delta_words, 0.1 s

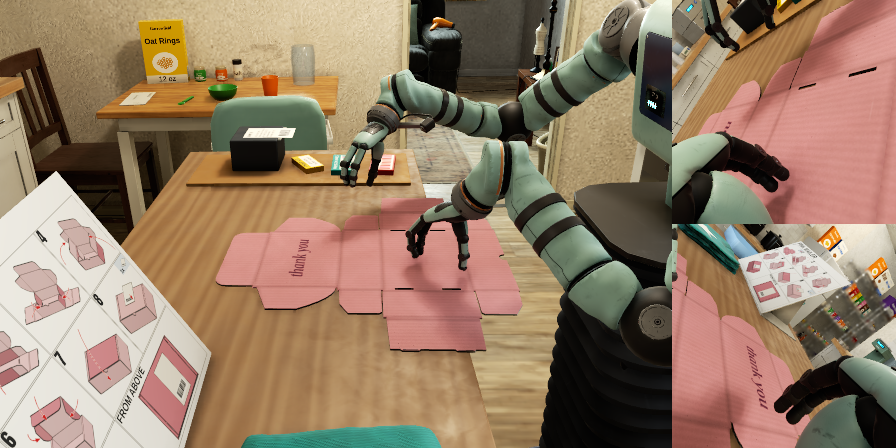R 38 423 1092, -20 95 -23, -61 -30 -74, 48, tips 13 9 105, 18 69 105, 4 71 105. L 159 478 885, -1 100 -1, 79 0 -61, 68, tips 13 1 105, 17 -79 106, 4 -80 105. Base. Camera 1363, -1 42 91, 100 2 0

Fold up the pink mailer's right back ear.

R right 3 down 7 near 1 ccw 9 tipright 1 close 2t500499500i500498500m500499500 L right 1 down 8 tipleft 3t500499500i500500500m500500500 B500500500
